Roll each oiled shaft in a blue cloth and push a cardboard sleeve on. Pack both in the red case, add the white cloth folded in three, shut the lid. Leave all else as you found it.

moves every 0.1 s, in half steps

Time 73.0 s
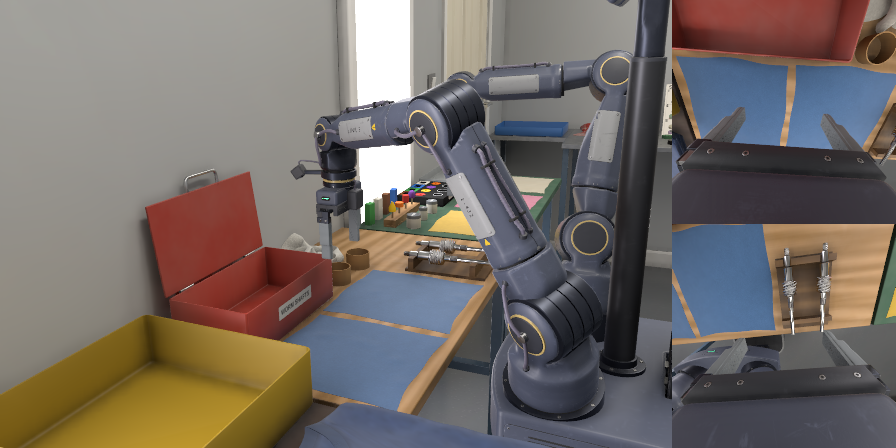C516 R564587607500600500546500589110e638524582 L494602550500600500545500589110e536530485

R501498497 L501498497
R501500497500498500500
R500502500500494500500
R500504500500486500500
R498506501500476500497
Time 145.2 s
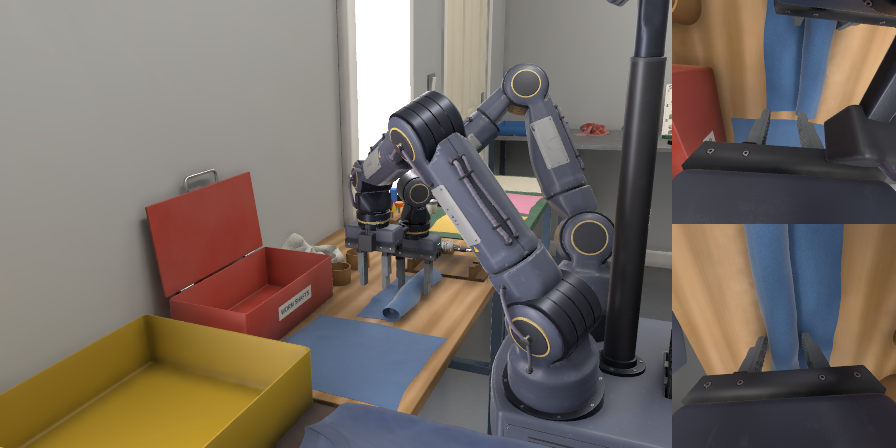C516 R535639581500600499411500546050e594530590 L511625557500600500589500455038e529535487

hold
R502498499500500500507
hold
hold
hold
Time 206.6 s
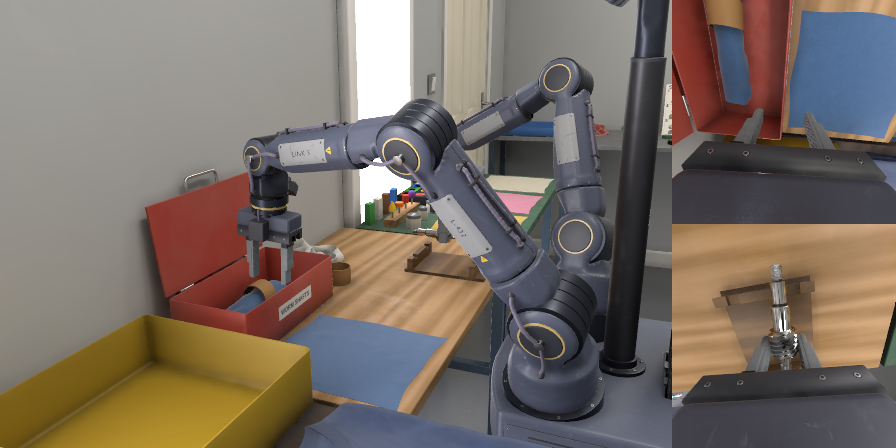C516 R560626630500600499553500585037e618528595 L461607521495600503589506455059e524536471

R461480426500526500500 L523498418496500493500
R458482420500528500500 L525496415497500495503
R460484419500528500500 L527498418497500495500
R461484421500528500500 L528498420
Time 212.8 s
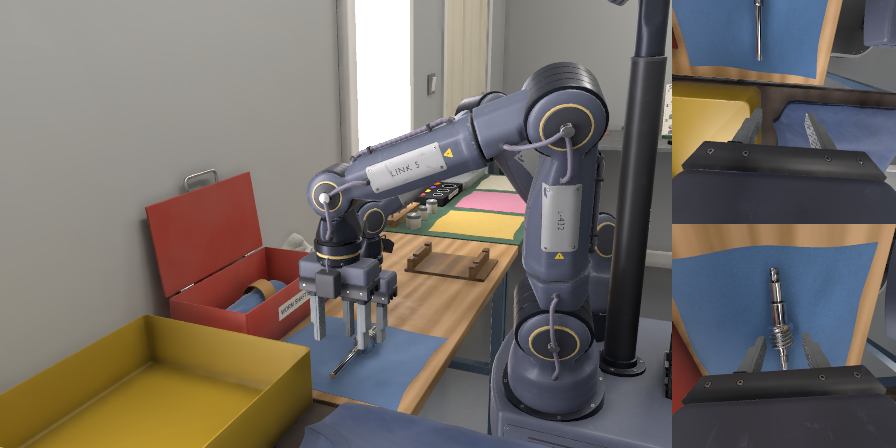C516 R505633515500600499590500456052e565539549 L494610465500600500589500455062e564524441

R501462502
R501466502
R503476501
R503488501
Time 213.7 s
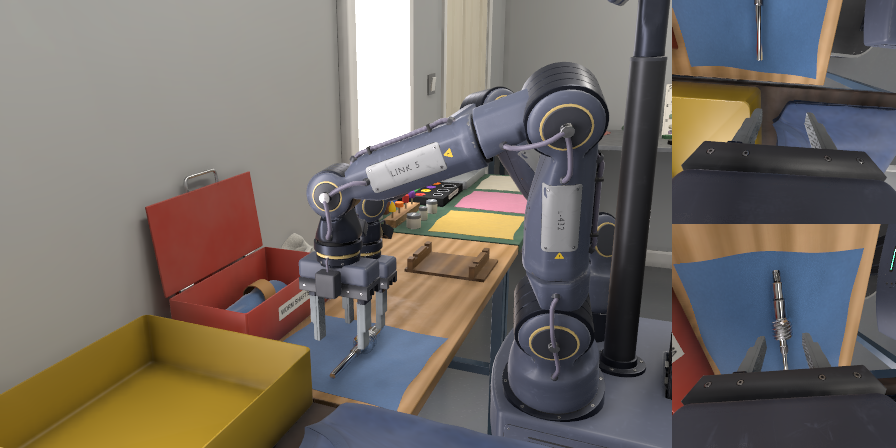C516 R505627515500600499590500456052e568537550 L494610465500600500589500455062e564524441

R505498502500490500500
R508498503500482500500
R508498503500474500503
R509498504501468502500
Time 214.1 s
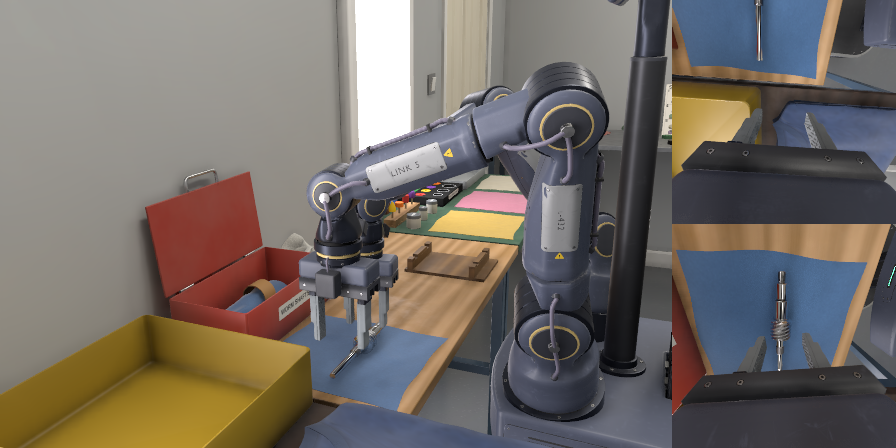C516 R505627515500600499594500467052e568537551 L494610465500600500589500455062e564524441

R512498505500466500500
R513498504500462500500
R512498505500460500504
R513498502500462500500
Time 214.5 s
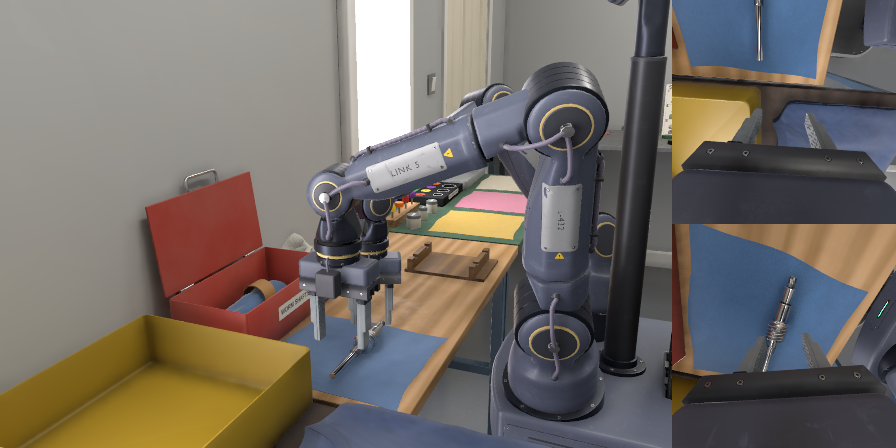C516 R508627516500600500600500497052e568536554 L494610465500600500589500455062e564524441

R511498503500462500505
R513496502500460500500e499502521
R512496505500462500500
R512498505500464500500
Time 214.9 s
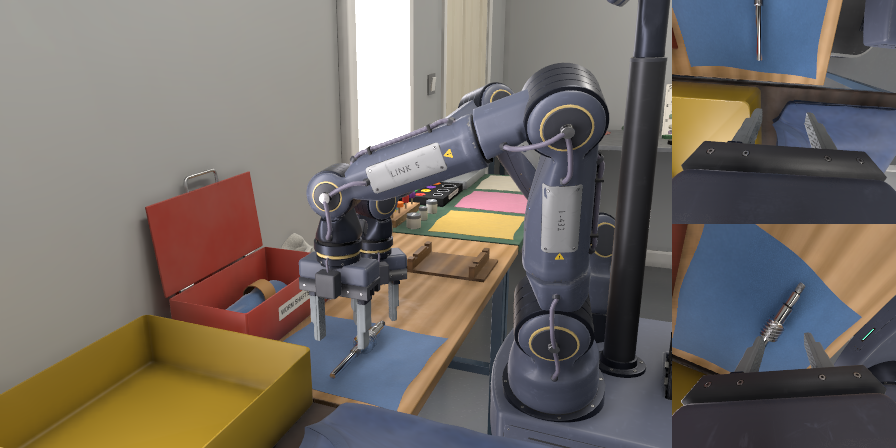C516 R510627517500600500597500525057e568536558 L494610465500600500589500455062e564524441

R511498503500464500500
R511498503500464500500
R513498504500462500500
R513498504500462500503 L504498503
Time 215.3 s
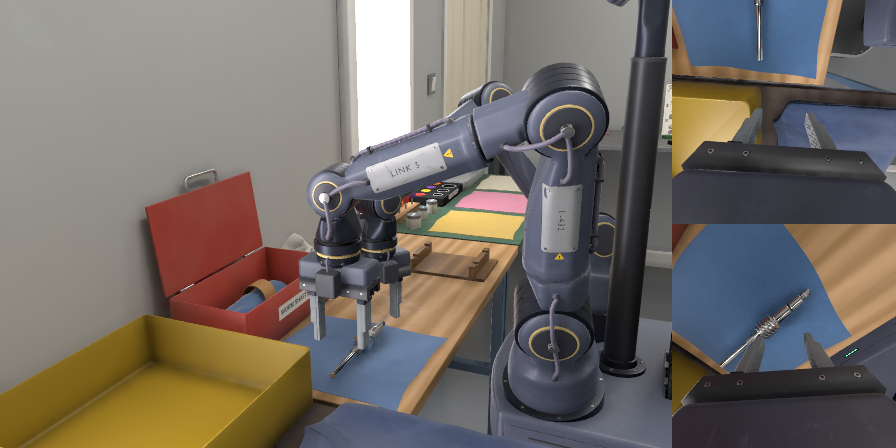C516 R512627518500600500587500550057e569536560 L494610465500600500589500455062e564524441

R513496504500462500500 L505500504
R512496505500460500500 L508504507
R512498505500460500500 L512506510
R512498505500464500500 L514508513
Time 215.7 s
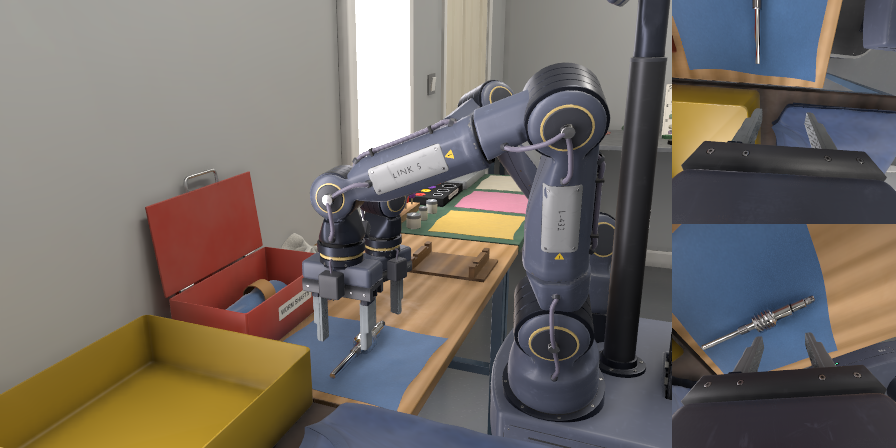C516 R514626519500600500569500572060e569536563 L496611466500600500589500455062e564524441

R513498502500464500500 L516510517
R513498502500464500500 L516512518
R513500502498462501503 L516514518
R511500503498462501500 L519514519
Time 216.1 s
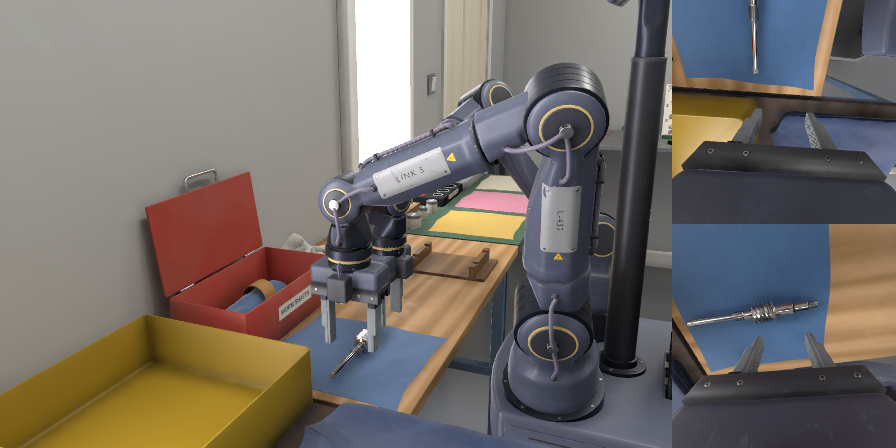C516 R516626519500600500550500586060e570536566 L498614469500600500589500455062e564524441

R513500502500462500500 L519514519
R512502501500462500500 L519514519
R513504500500462500500e495506516 L518512518
R513504500501460502500e494508514 L518512518
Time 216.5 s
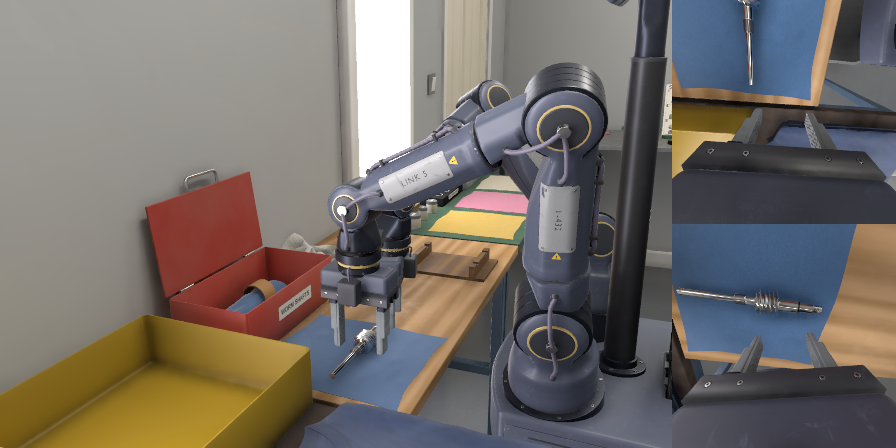C516 R518627519500600499521500598063e569537569 L502618474500600500589500455062e564524441

R513504500500460500500 L516512518
R511504499500462500500 L516514518
R511504499500466500500 L516512518
R513504500500464500500 L518514518
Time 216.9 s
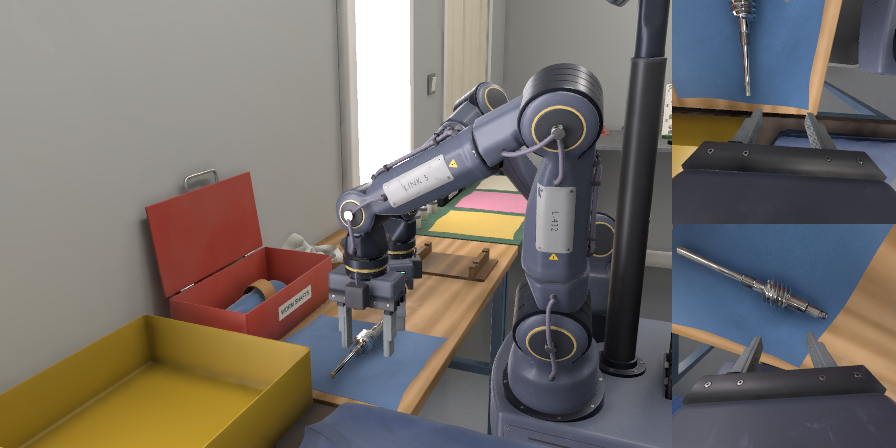C516 R520628519500600500493500600063e569538571 L505621477500600500589500455062e563524441

R513504500500462500500 L519514519
R513504500500462500500 L516514518
R512504501500462500500 L516514517
R512504501500462500500 L514514513
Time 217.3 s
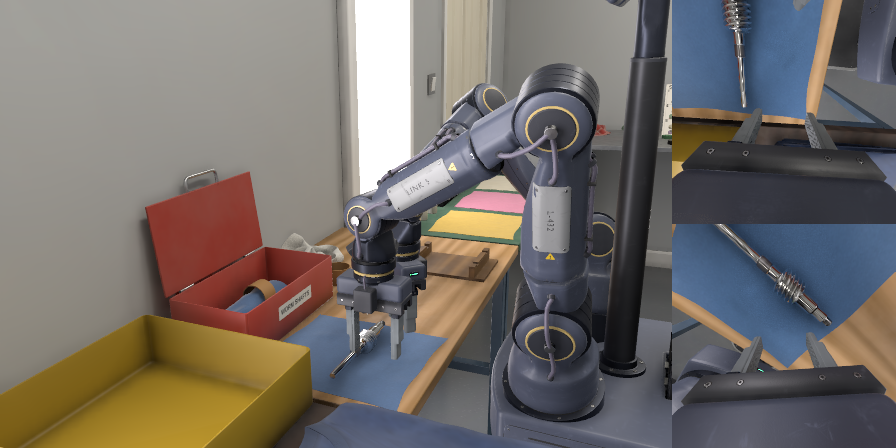C516 R522629519500600500466500594063e568539573 L508624481500600500589500455062e562524442

R512504498500460500500 L513516511
R512504498501462502500 L509518509
R513504500500464500500 L506520508
R513504500500464500500 L505520506
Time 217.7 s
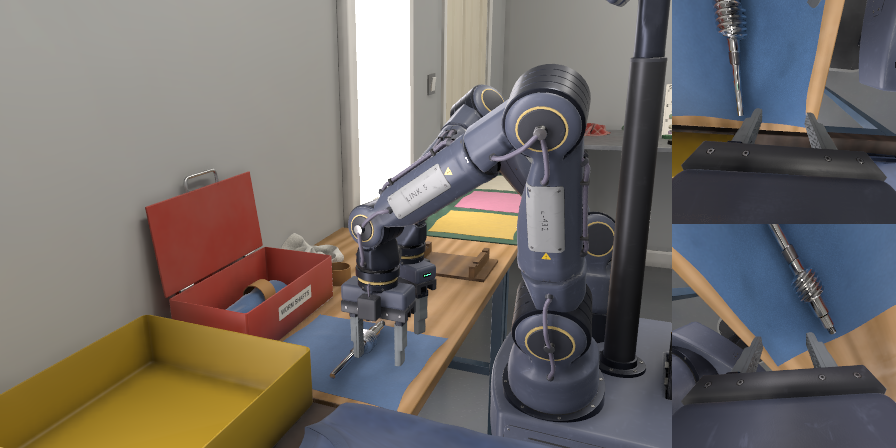C516 R524630519500600500442500581063e568539575 L509628483500600500589500455062e560524443

R511504499500462500500 L505520506
R511504499500462500500 L507520505
R513504500500462500500e492510515 L507520505
R513506500498462501500 L507522505
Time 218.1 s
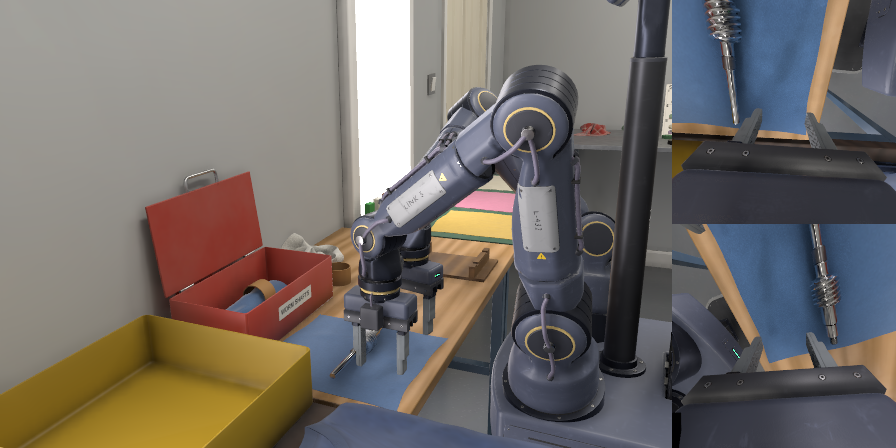C516 R527632518500600500421500562063e566541577 L510633484500600500589500455062e556524444

R512508501498466501500 L505520506
R509510500500474500500 L505518506
R508512498500480500500 L507514505
R504516500 L505510504
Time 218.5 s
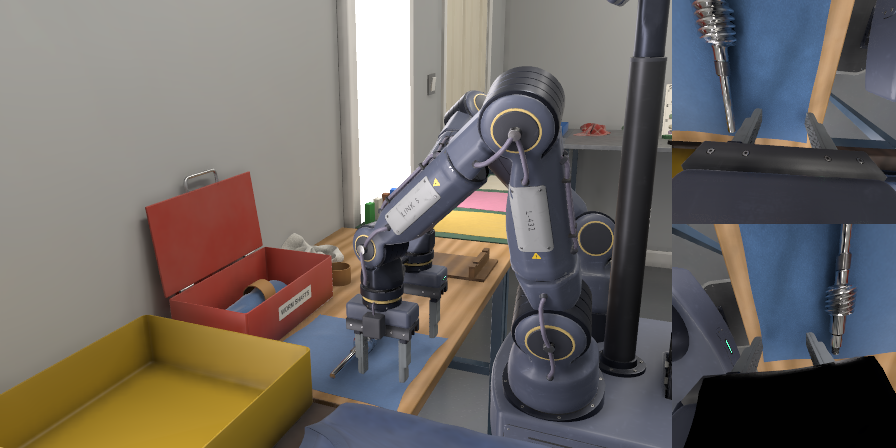C516 R528634518500600499411501546063e565543579 L511637485500600500589500455062e553525445

R503518501501496502500 L504506503
R503514501
R503508501
R503504501
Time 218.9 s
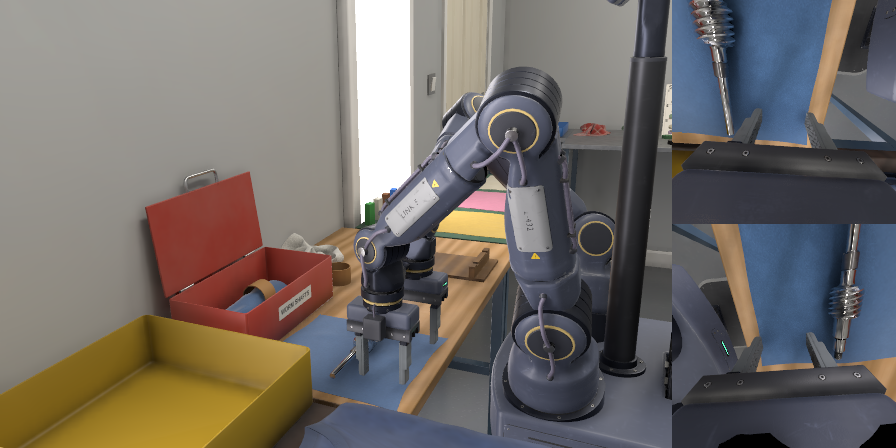C516 R528637518500600500411500546063e564543578 L511638485500600500589500455062e552525446

hold
hold
hold
R502502499 L501502502
R502506499 L501508502
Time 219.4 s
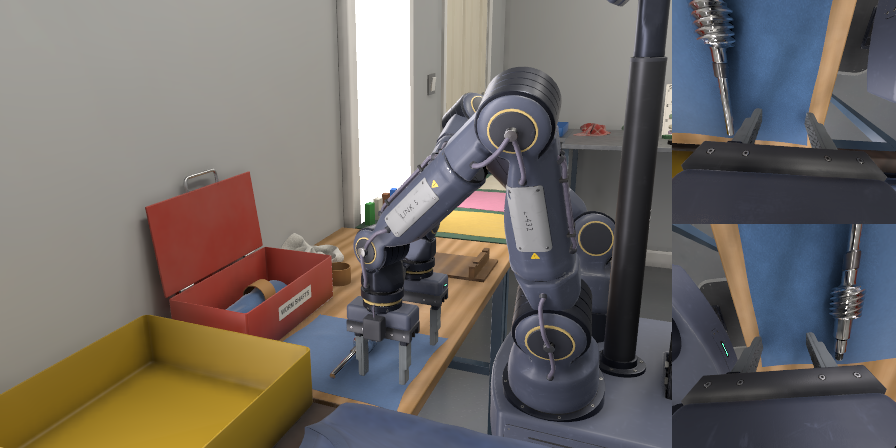C516 R528638518500600500411500546063e564544578 L511638485500600500589500455062e552525446

R502512499 L500512500
R502514499 L502512499
R503512501 L502510499
R503510501 L503510501
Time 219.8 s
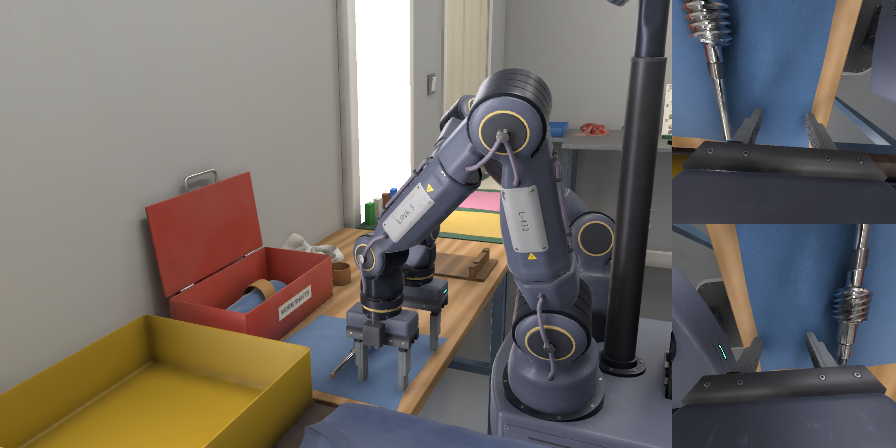C516 R528640518500600500411500546063e563545578 L511641485500600500589500455062e550525447

R503508501 L503506501
L503504501
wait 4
R502500499500500500495 L503502501500500500495
hold
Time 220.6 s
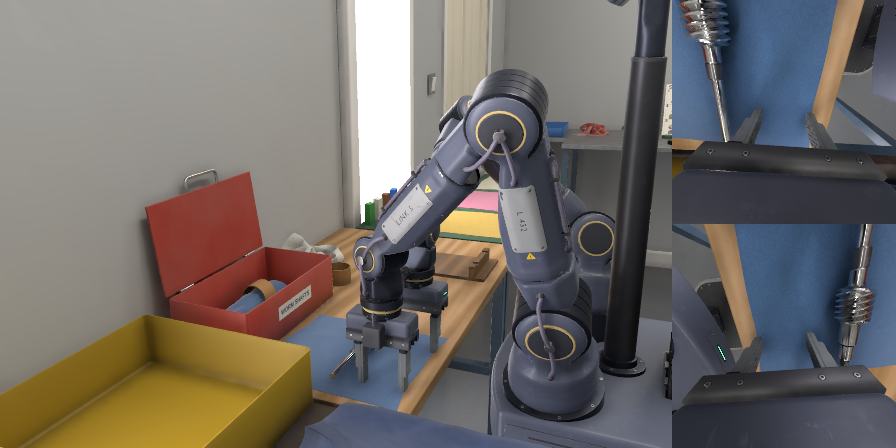C516 R528641518500600500411500546063e562545577 L511641485500600500589500455062e549525447

hold
hold
R501500502
hold
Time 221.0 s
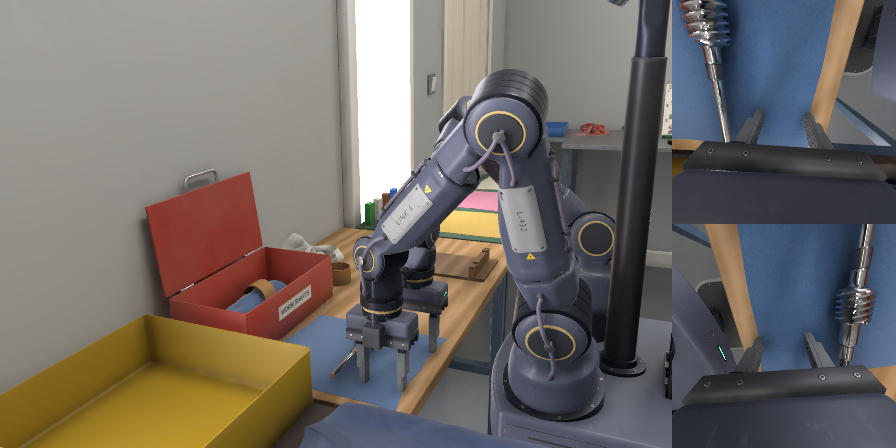C516 R528641518500600500411500546058e562545577 L511641485500600500589500455057e549525447

R501500502500500500496 L502502499500500500496
hold
hold
hold
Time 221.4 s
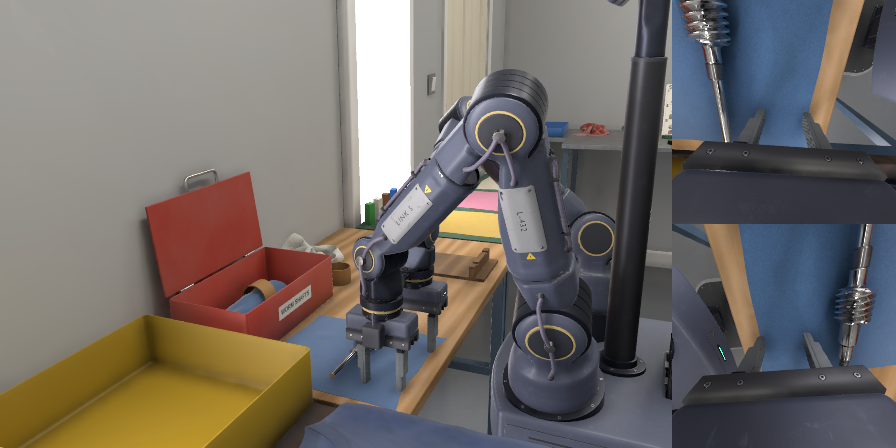C516 R528641518500600500411500546054e562545578 L511641485500600500589500455053e549525447

R502500499500500500495 L502502499500500500496
hold
hold
hold
R503500501501500502496 L504502500501500502495
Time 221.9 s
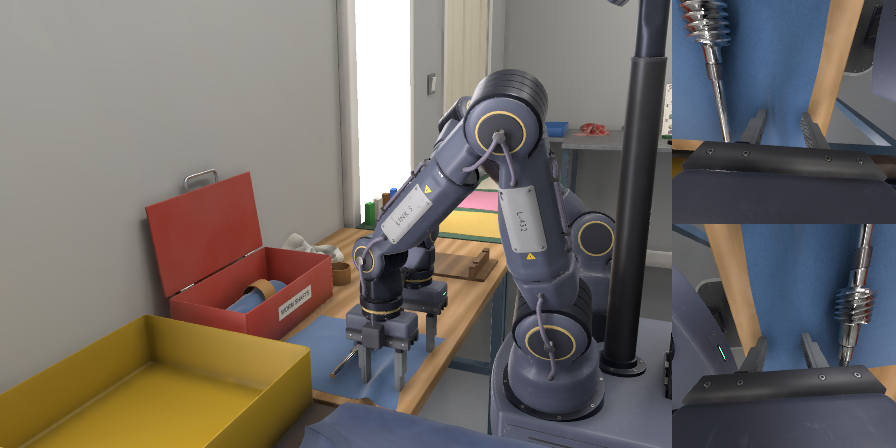C516 R528641518500600500411501546045e562545577 L511641485500600500589500455045e549525447

hold
hold
hold
R503500501500500500496 L502502499500500500497
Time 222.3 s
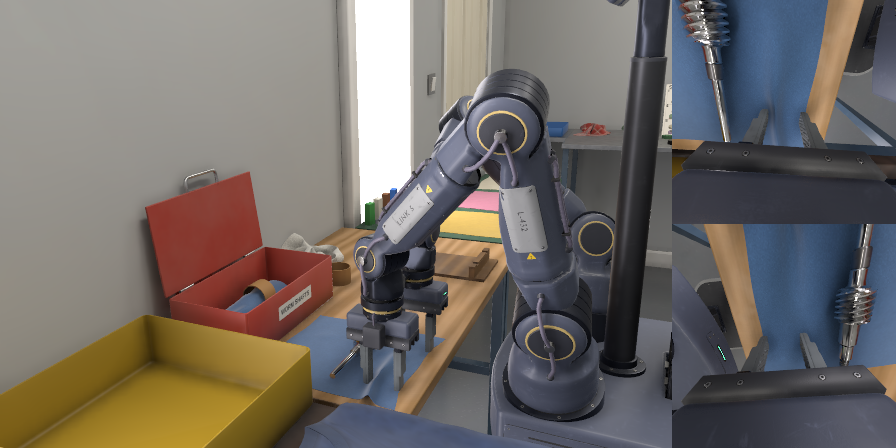C516 R528641518500600500411500546041e562545577 L511641485500600500589500455042e549525447

hold
hold
hold
R500500500500500500496 L503502501498500501495
hold
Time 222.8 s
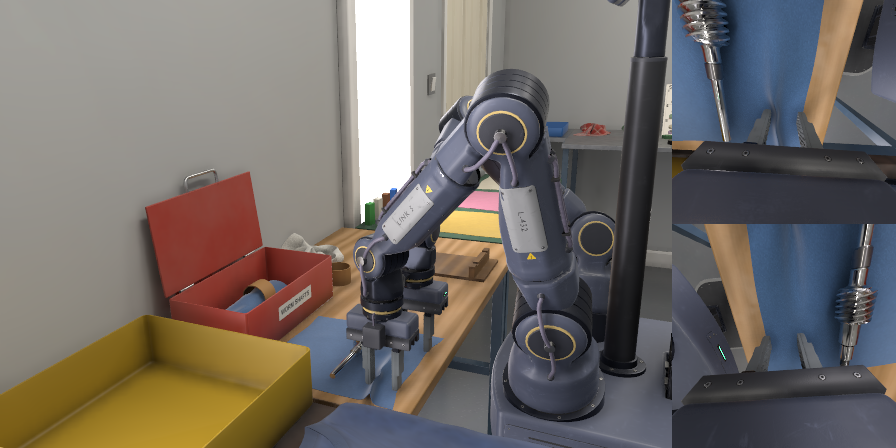C516 R528641518500600500411500546037e562545577 L511641485500600500589500455037e549525447

hold
hold
R503500501498500501496 L502502499500500500496
hold
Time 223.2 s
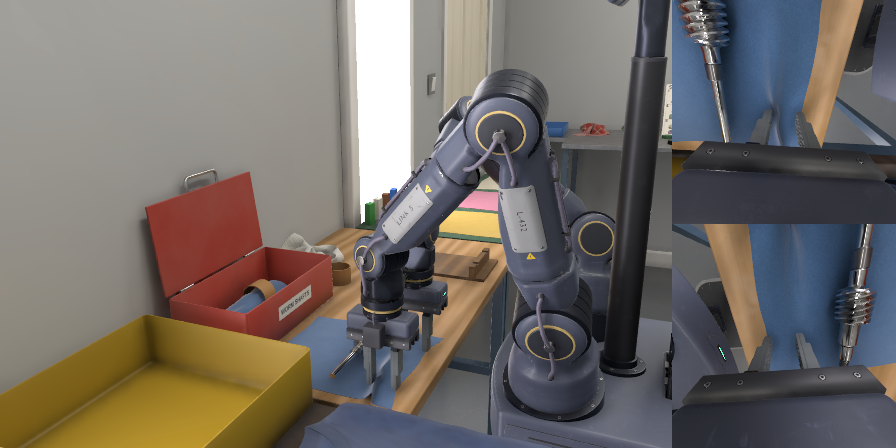C516 R528641518500600499411501546033e562545578 L511641485500600500589500455033e549525447

hold
hold
R503500501501500502496 L502502499501500502496
hold
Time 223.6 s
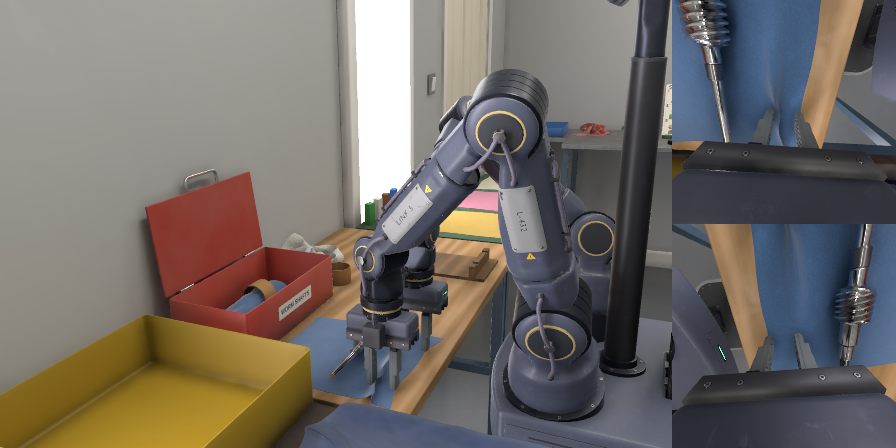C516 R528641518500600499411501546029e562545578 L511641485500600500589500455029e549525447

L502502499500500500500
hold
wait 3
L502502499500500500495
hold
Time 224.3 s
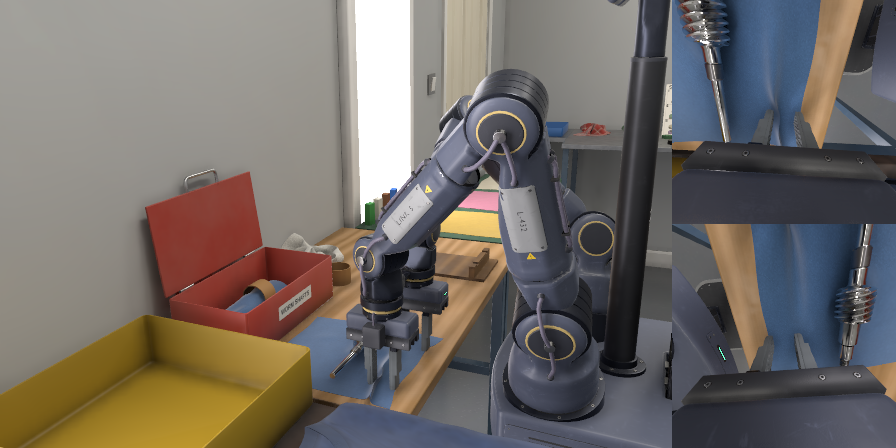C516 R528641518500600499411500546029e562545578 L511641485500600500589500455029e549525447

L502502499500500500495
hold
L503502501501500502494
hold
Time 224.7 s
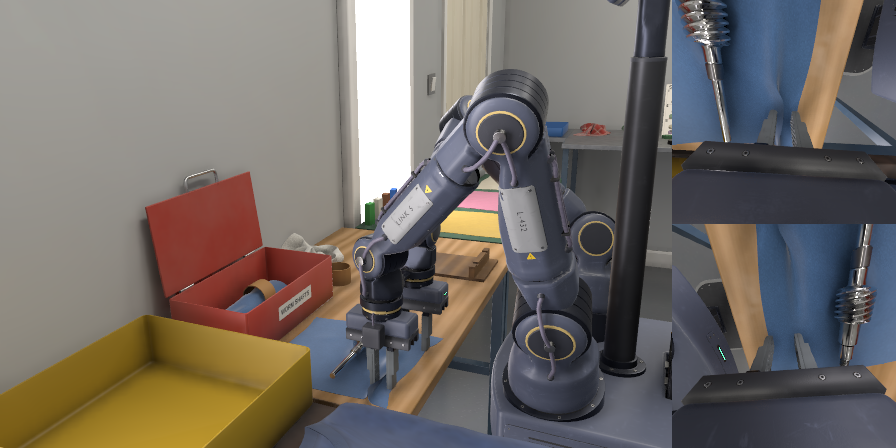C516 R528641518500600499411500546029e562545578 L511641485500600500589500455019e549525447

hold
hold
L502502499498500501494
hold
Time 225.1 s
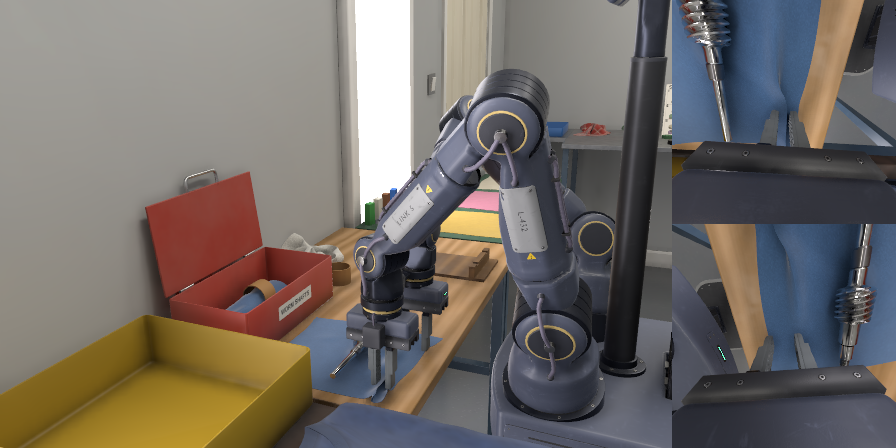C516 R528641518500600499411500546029e562545578 L511641485499600500589501455015e549525447

hold
hold
L504502498500500500495
hold
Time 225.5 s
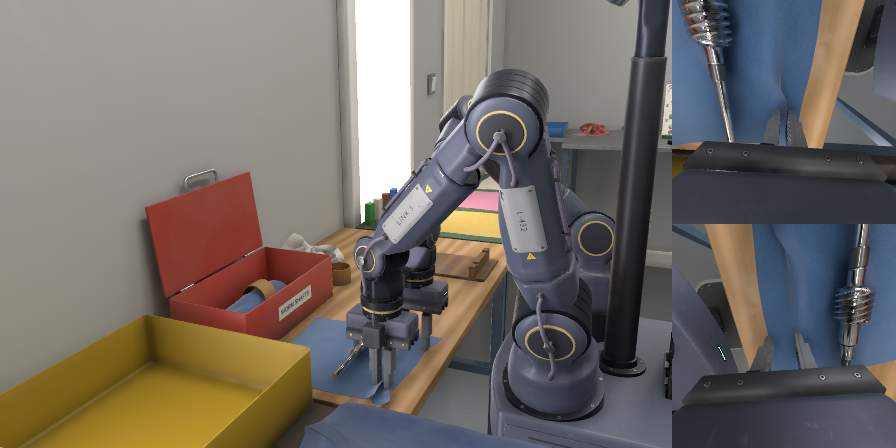C516 R528641518500600499411500546029e562545578 L511641485499600500589501455010e549525447

hold
hold
R500500500500500500497 L504502498499500498497
R500500500500500500497 L504502498499500498497
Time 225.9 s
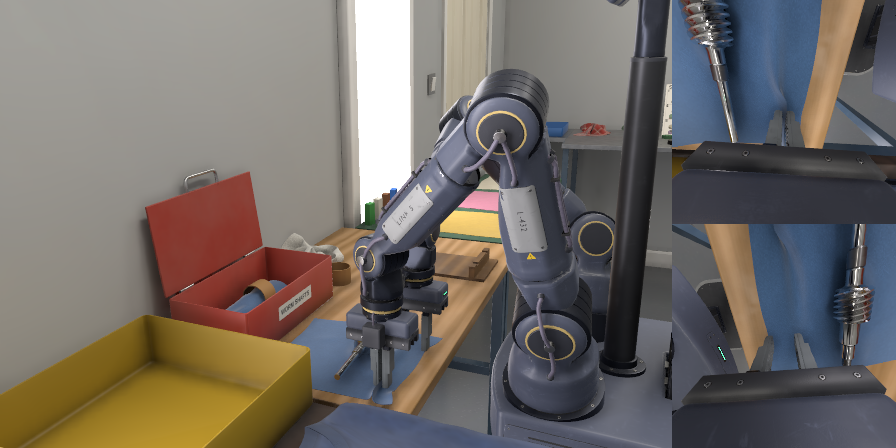C516 R528641518500600499411500546029e562545578 L511641485500600500589500455005e549525447

hold
hold
hold
hold
R503500501500500500496
